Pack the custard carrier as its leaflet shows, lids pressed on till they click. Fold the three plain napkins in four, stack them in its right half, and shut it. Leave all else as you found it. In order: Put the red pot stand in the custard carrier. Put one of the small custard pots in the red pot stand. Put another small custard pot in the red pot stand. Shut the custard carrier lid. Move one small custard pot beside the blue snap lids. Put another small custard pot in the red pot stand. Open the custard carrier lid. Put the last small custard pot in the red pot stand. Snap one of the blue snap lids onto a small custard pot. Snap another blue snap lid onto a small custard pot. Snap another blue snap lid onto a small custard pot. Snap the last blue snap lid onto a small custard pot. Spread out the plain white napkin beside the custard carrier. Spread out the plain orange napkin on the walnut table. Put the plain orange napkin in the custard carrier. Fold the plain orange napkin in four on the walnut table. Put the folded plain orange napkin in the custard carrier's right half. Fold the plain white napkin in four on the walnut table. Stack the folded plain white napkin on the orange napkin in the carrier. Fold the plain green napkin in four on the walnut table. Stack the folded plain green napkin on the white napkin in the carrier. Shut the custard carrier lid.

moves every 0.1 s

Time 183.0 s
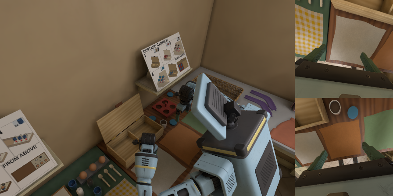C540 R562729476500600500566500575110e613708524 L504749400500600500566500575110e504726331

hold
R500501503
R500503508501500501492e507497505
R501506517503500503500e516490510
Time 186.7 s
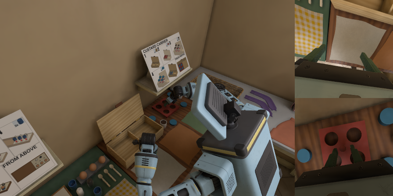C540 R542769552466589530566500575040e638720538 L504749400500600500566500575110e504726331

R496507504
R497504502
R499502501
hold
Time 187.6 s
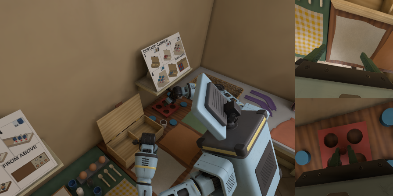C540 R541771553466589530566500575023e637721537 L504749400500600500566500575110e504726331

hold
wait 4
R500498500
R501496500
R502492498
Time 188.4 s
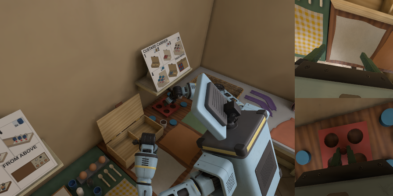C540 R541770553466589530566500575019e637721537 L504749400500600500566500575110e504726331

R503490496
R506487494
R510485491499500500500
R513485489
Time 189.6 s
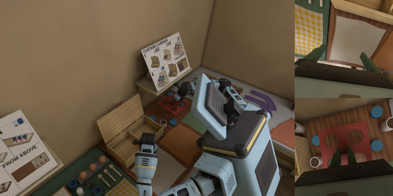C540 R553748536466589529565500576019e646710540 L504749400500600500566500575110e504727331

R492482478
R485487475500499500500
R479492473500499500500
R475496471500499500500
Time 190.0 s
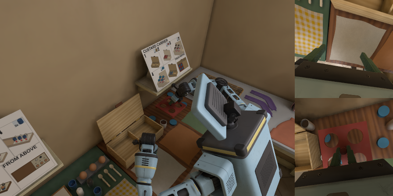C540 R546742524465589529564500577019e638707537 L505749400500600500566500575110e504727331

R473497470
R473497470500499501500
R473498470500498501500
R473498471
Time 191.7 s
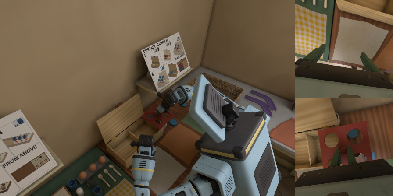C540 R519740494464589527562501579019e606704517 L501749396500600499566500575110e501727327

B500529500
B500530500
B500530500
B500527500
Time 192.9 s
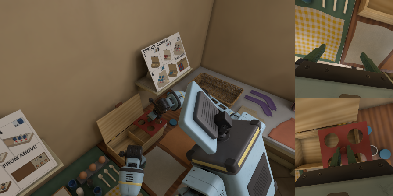C540 R506740479464589528562500579019e593704502 L488749381500600500566500575110e488727312

B500505500
B500506499
B500506500
B500507500
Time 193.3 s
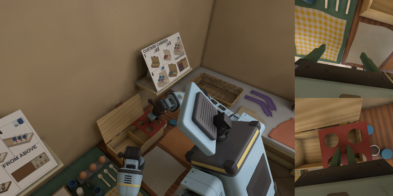C540 R504740477464589528562500579019e591704500 L486749379500600500566500575110e486727310

B500508500
B500509500
B500509500
B500509500
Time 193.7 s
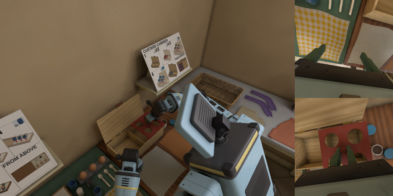C540 R501740474464589528562500579019e588704497 L483749376500600500566500575110e484727307

B500510500
B500510500
B500510500
B500510500
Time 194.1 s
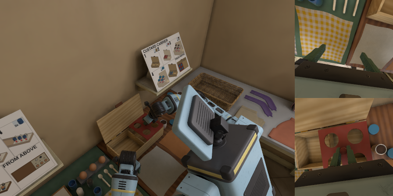C540 R499740471464589528562500579019e586703494 L481749373500600500566500575110e481727304

B500511500
B500511500
B500510500
B500510500
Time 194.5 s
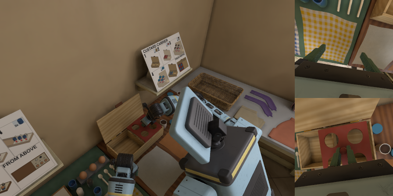C540 R495740467464589528562500579019e582703490 L477749369500600500566500575110e478727300

B500510500
B500510500
B500509500
B500509500
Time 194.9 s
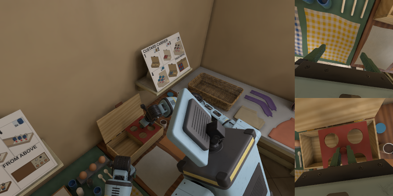C540 R493740464464589528562500579019e580703487 L475749366500600500566500575110e475727297

B500509500
B500508500
B500507501
B500506501
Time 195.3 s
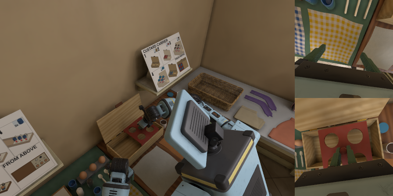C540 R490740461464589528562500579019e577703484 L472749363500600500566500575110e472727294

B500505500
B500505499
B500504500
B500503500
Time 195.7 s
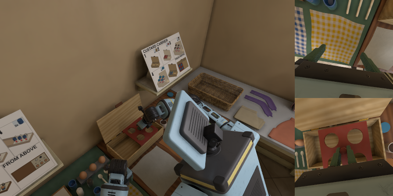C540 R489740460464589528562500579019e576703483 L471749362500600500566500575110e471727293

hold
B500501500
hold
hold
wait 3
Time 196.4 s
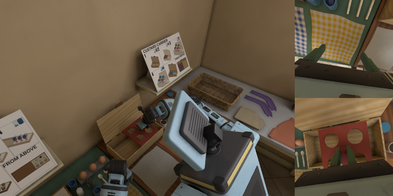C540 R489740460464589528562500579019e575703482 L471749362500600500566500575110e471727292

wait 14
R497500498
R494500495
R489501491
R484501488
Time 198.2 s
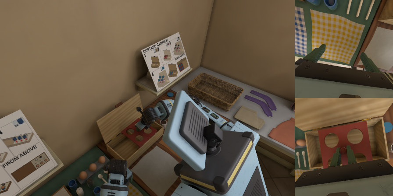C540 R486740457464589527562500579019e573703480 L471749362500600500566500575110e471727292

R479502484
R476502481
R476503480
R477505482
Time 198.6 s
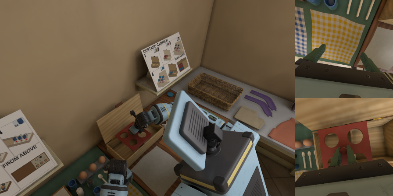C540 R478741451465589527562500579019e564704470 L471749362500600500566500575110e471727292

R480507485
R483508488
R487508491
R491507493
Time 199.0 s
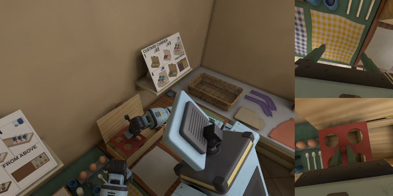C540 R469745444465589528562500579019e558705462 L471749362500600500566500575110e471727292

R494505496
R496503498
hold
hold
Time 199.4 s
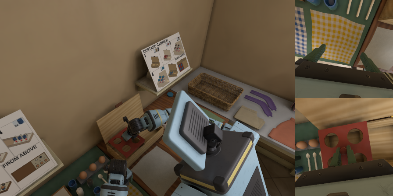C540 R467747443464589528562500579019e557706460 L471749362500600500566500575110e471727292

hold
R500500499
R499502499
R499504498501500500500
R499504498
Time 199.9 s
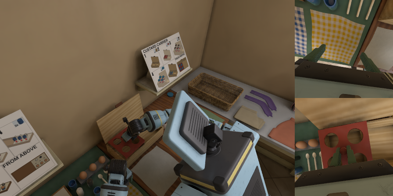C540 R466748442464589528562500579019e556707459 L471749362500600500566500575110e471727292

R499504499
R500505500
R500506500
R500505500
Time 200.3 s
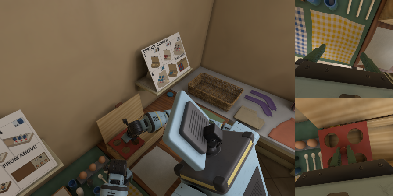C540 R466751442464589528562500579019e556708459 L471749362500600500566500575110e471727292

R500505500
R500505500
R500505500
R500505500
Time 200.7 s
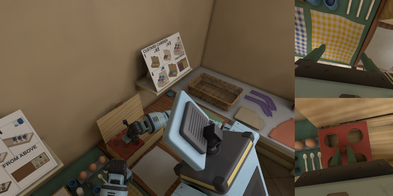C540 R466753442464589528562500579019e556709459 L471749362500600500566500575110e471727292

R500505500
R500505500
R500505500
R500505500
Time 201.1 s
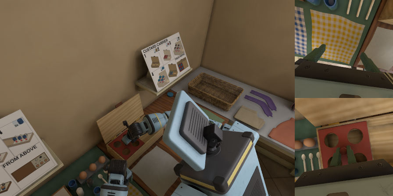C540 R466755442464589528562500579019e556710459 L471749362500600500566500575110e471727292

R500505500
R501505500
R501505500
R500505500
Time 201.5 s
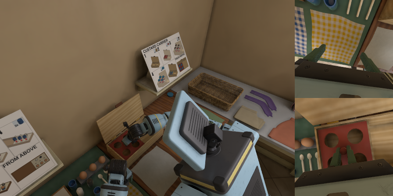C540 R466757442464589528562500579019e556711459 L471749362500600500566500575110e471727292

R500506500
R500506500
R500505500
R500505500
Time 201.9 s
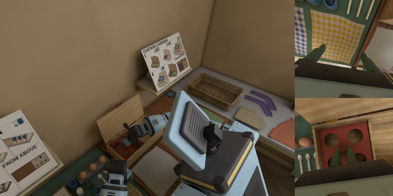C540 R466760442464589528562500579019e556713460 L471749362500600500566500575110e471727292

R500505500
R500505500
R500505500
R500505500
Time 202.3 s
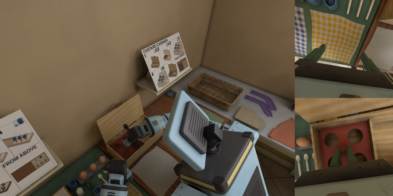C540 R466762442464589528562500579019e556714460 L471749362500600500566500575110e471727292

R500505500
R500505500
R500505500
R500505500
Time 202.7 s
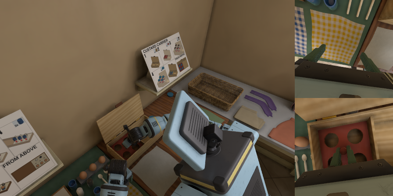C540 R466765442464589528562500579019e556715459 L471749362500600500566500575110e471727292

R500505499
R500505499
R500505500
R500505501
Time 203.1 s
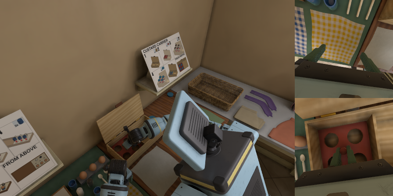C540 R466768442464589528562500579019e556717459 L471749362500600500566500575110e471727292

R500506500
R501506500
R501505500
R500500500
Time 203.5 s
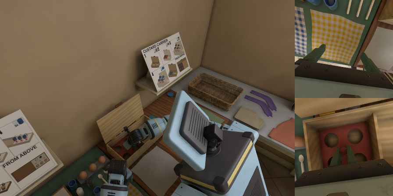C540 R466769442464589529562500579019e556717459 L471748362500600500566500575110e471727292

hold
hold
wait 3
R500500500500500500531
hold
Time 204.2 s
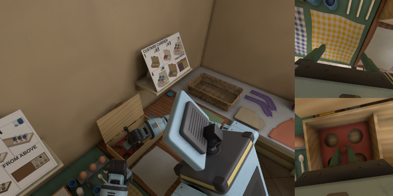C540 R466769442464589528562500579028e556717459 L471749362500600500566500575110e471727292

hold
hold
hold
hold
R501496500
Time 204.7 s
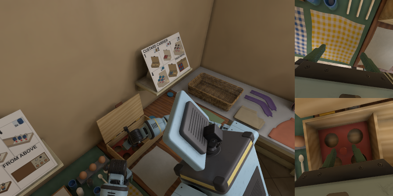C540 R466769442464589528562500579050e556717459 L471749362500600500566500575110e471727292

R502491499500500500503
R503484497500499500500
R505479497500498500505
R510475499499497500500
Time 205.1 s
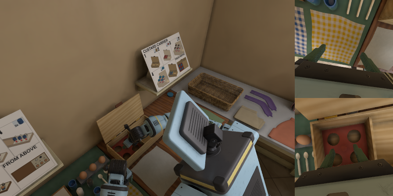C540 R467762441464589528560500580058e557714461 L471749362500600500566500575110e471727292

R516474504500496500508
R524476510500494500500
R531480515500492500508
R537485520500490500500
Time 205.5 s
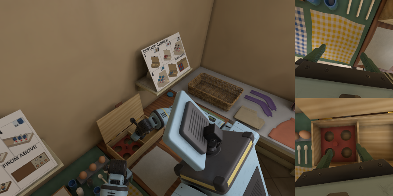C540 R480751446460589524551500586074e565708473 L471749362500600500566500575110e471727292

R539489524500490500500
R539493527500490500500
R539498529500490500500
R538502531500490500500
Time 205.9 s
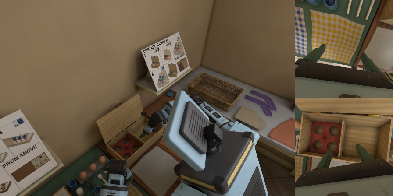C540 R497748458456588517537500593074e583708489 L471749362500600500566500575110e471727292

R537503533500490499503
R537504533500491499500
R537504532500491500500
R537504533500490500500
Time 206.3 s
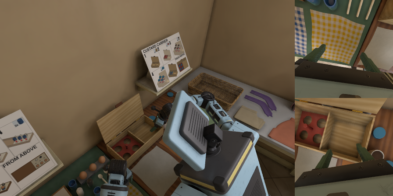C540 R513750473454588511523500597077e605711500 L471749362500600500566500575110e471727292

R537504533500490499500
R534505532500492499500
R531507530500492499500
R526509529500493500500
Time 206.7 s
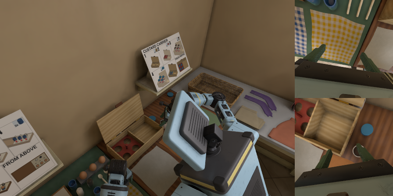C540 R527752487453588505510500600077e626714503 L471749362500600500566500575110e471727292

R522511527500494500500
R517511523500496500500
R512511519500497500500
R508508514500498499500
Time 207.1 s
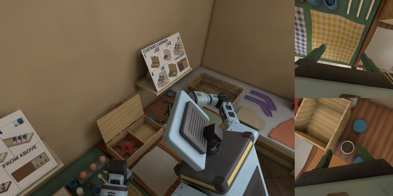C540 R534757497453588502504500600077e637717503 L471749362500600500566500575110e471727292

R505505509500499499500
R502502504500499500500
R501501501
hold
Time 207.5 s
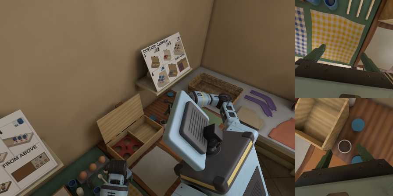C540 R535758499453588501502500600077e638718503 L471749362500600500566500575110e471727292

hold
R499503500500501500500
R497506500500502500500
R495511500500504500500
R494516501500505500497e493503500
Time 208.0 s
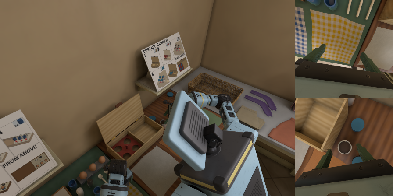C540 R534761499453588503506500600077e637719503 L471749362500600500566500575110e471727292

R494519500500505500500e493504500
R494519500500505500500e493506500
R495517500e494507500
R496511501500502501500e496504500
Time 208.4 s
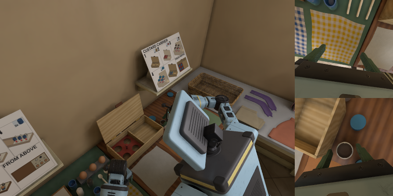C540 R531769499454589505512500599074e634721503 L471749362500600500566500575110e471726292

R499507501
R500504500500500500500
R500502500
hold
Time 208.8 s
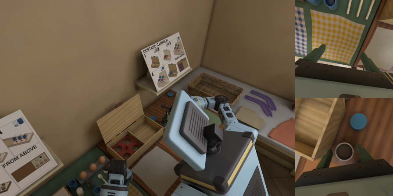C540 R531771499454588506513500599074e634722503 L471749362500600500566500575110e471726292

hold
hold
R500500500500500500494
hold
R500500500500500500494
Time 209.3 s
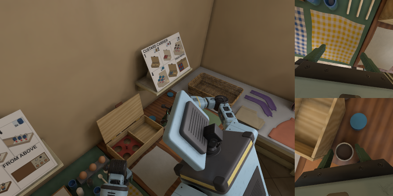C540 R531771499454588506513500599063e634722503 L471749362500600500566500575110e471726292

hold
R500500500500500500494
hold
R500500500500500500494
